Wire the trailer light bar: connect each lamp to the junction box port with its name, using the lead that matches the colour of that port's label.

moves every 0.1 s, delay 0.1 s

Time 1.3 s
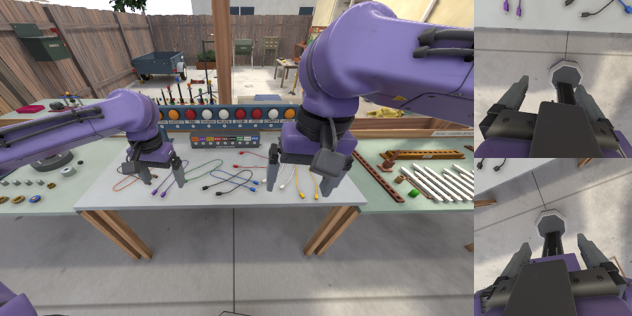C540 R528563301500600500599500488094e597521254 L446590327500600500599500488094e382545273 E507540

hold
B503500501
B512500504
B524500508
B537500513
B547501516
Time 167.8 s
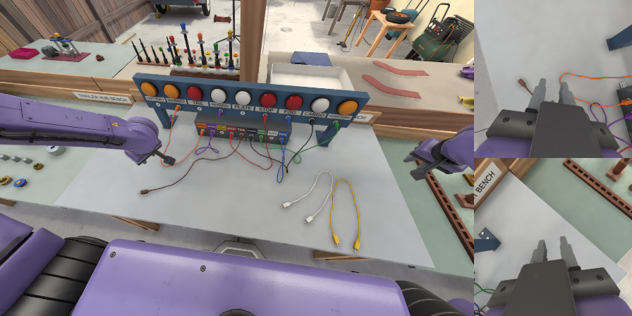C556 R648613322536586535569500427029e633576220 L414624331457586527553500585029e398518270 E507556

L486524465500474500500e512499514
L487524469500474500500
L489524473499474500500e517501521
L490525478499474500500e535496527
L492525482499474500500e556493532
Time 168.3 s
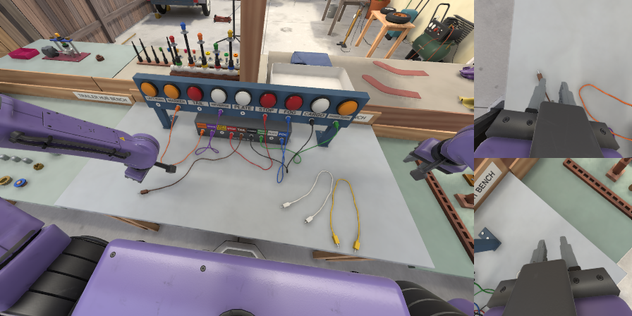C556 R648613322536586535569500427029e633576220 L409633318451586510520500598029e403517276 E507556

L494524487500475500500e563495533
L497520493501478500500e554500530
L499515497501483500500e538504522
L499510499e525504514
L499505499500495499500e515502507
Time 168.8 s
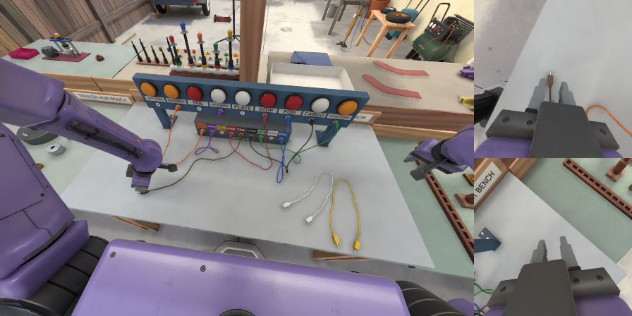C556 R648613322536587535569500427029e632576220 L406642312450586494487500599029e423516288 E507556

L499502499e508500503
Le503500501
L500500500
hold
hold
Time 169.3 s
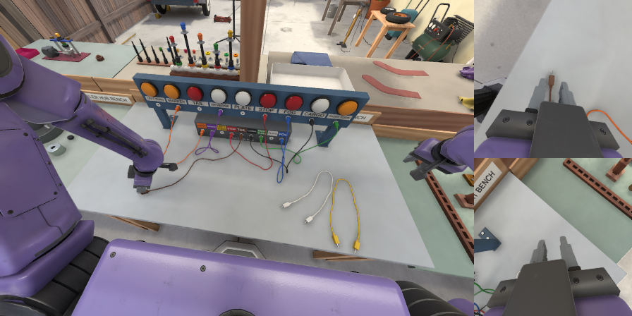C556 R648613322536587535569500427029e633576220 L406643312451587491483500598029e427516290 E507556

L497514499500496501500e512510514
L494526497500492502500e523521526
L494532497499492502500e529525531
L496527499e526522525
L499518500500498500500e520515516
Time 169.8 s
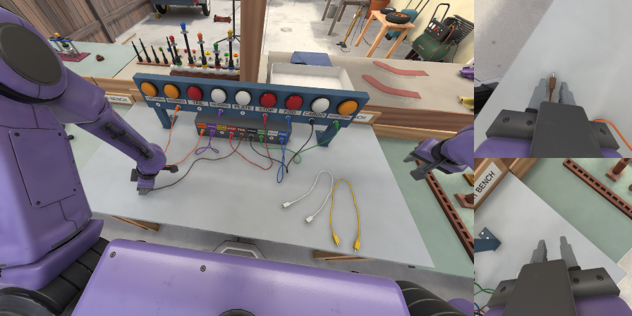C556 R648613322536586535569500427029e633576220 L405650312450586488476500597029e432521295 E507556

L499511499e515509509
L500505499e510505504
hold
hold
L500500500500500500471
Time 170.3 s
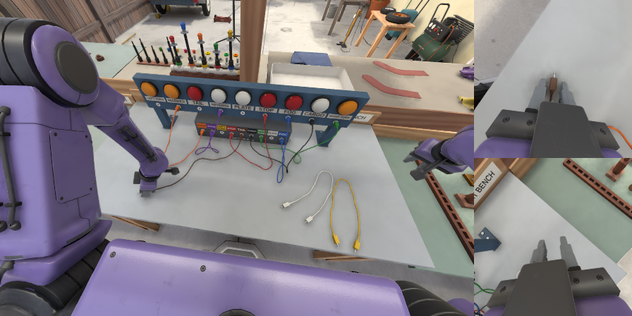C556 R648613322536586535569500427029e633576220 L404654312450586487475500597029e438525300 E507556

hold
hold
hold
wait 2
L501492500500504500500e508493494
L501483501500509500500e516485486
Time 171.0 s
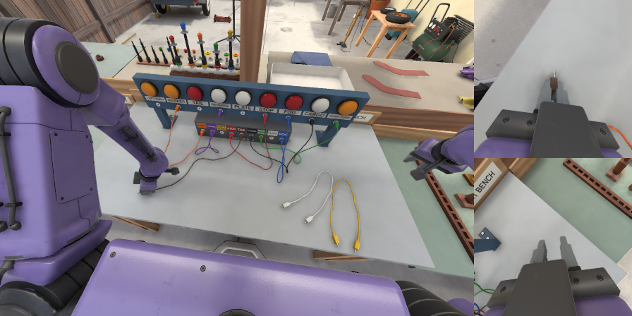C556 R648613322536586535569500427029e633576220 L404654311450586487475500597012e438525300 E507556

L504471503500516500500e526476475
L506463505500521500500e530472466
L510460508500524500500e528470461
L513460511500525500500
L517463515500525500500
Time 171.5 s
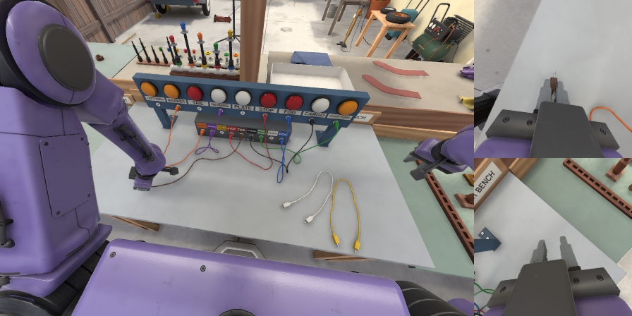C556 R648613322536587535569500427029e633576220 L406644313449586498495500600012e447517291 E507556

L519466518500525500500
L522469522500525500500
L524471524500525500500
L527474528500526500500e482486475
L529476530500526500500
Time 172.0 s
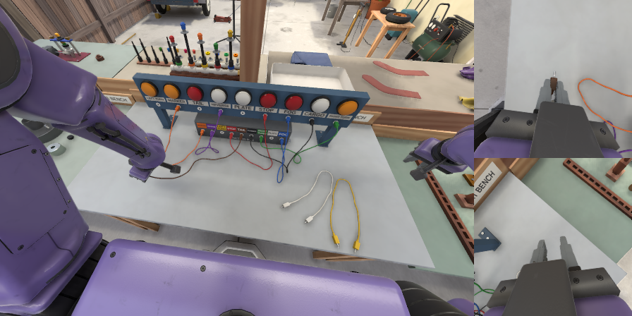C556 R648613322536586535569500427029e633576220 L414630320451586515529500596012e447507276 E507556

L531479533500526500500
L531481535500526500500
L532483537500526500500e480499498
L533485538500526499500
L533487540500526499500
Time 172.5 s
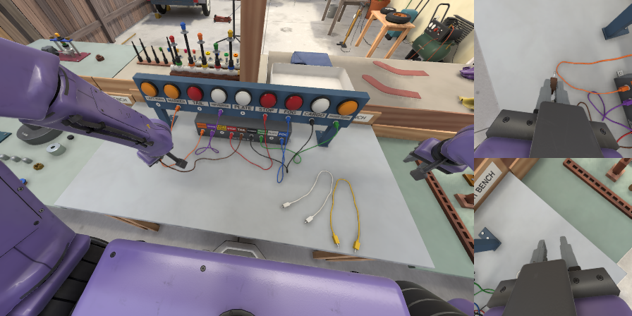C556 R648613322536586535569500427029e633576220 L426622333459586531561500579012e441504270 E507556

L533488541500525500500
L532490543500525500500e480508516
L532492544500526500500e478511519
L531493544500526499500e475513522
L529495545500526499500e475516523
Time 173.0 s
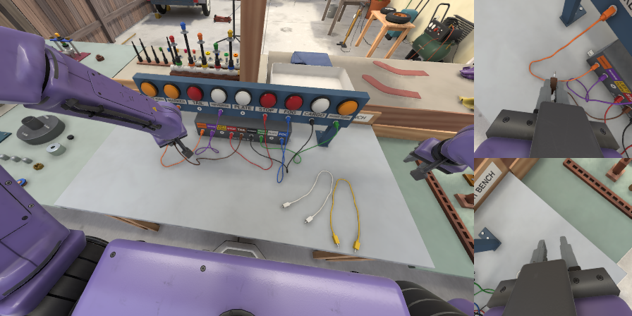C556 R648613322536586535569500427029e633576220 L439617349472586542584501554012e432507275 E507556

L527495545500526499500e475518525
L525497545501526500500e474522526
L523498545501526500500
L521499546501526500500
L517500545500526499500
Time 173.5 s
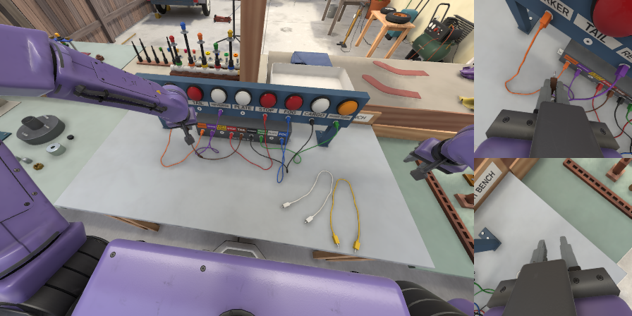C556 R648613322536586535569500427029e633576220 L449616367489587549598501521012e422514285 E507556

L514500544500525499500
L509500536500521499500
L505501527500516500500
L502500516
L501500508501505500500
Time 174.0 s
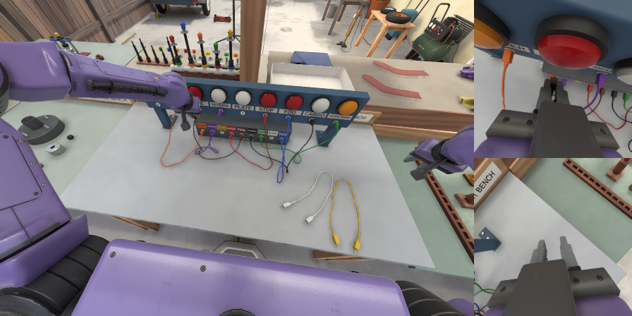C556 R648613322536586535569500427029e633576220 L455616382505587549599500490012e413526294 E507556

hold
hold
hold
hold
L500500502
L501500505501500499500
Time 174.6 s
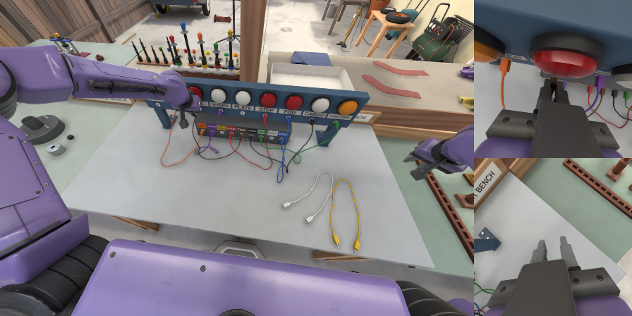C556 R648613322536586535569500427029e633576220 L455616385507587550599500485012e412528295 E507556

L501500507e500504504
L502500508e500505505
L501500509501500500500e501505505
L501499511e503506506
L502500514e504508508
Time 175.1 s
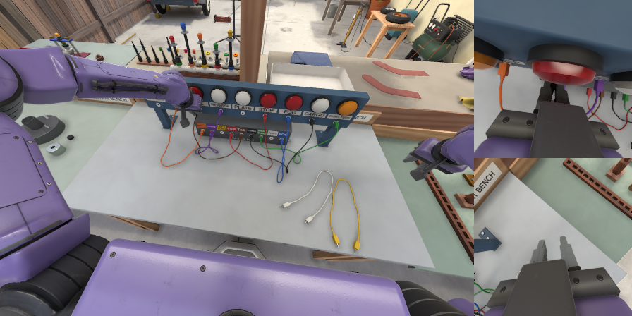C556 R648613322536586535569500427029e633576220 L456616387508586550599500485012e412529297 E507556

L502500517500499500500
L502500517501499500500
L502500517504500499500
L501501514506500499500
L501500512507500499500
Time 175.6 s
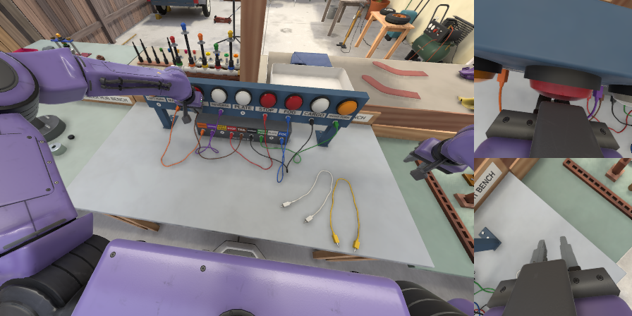C556 R648613322536586535569501427029e633576221 L456616391507587549599500486012e413532300 E507556

L500500508504499499500
L500500504500499500500
R501502503 L500500503
R500501502 L500500503
hold
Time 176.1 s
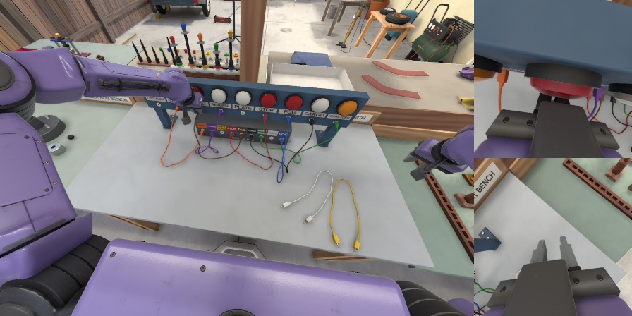C556 R648613322536586535569500427029e633576220 L456616390507586550599500486012e413531299 E507556

hold
hold
R500501501499496500500 L501500504501500500517
R499501501499491500500 L500499502
R497501500500484500500 L497497492500502500500
